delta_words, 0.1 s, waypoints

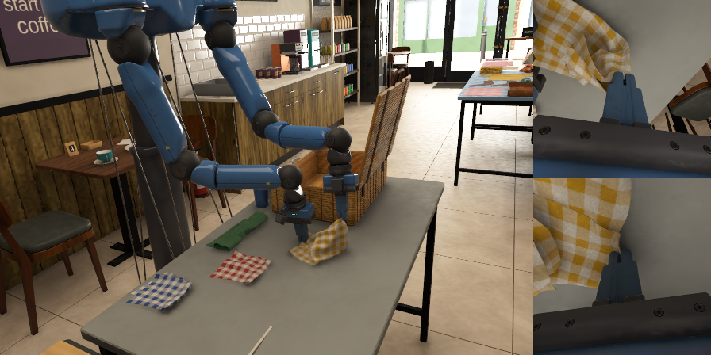R 70 635 1157, 14 98 14, -90 7 44, 2. L 185 536 1090, 0 96 -28, 91 -12 -40, 2. Base. Camera 1451, -3 34 94, 100 7 0

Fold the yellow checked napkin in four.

R left 2 up 1 near 1 ccw 1 open 1 L left 1 tipaway 0 close 2 B500500500
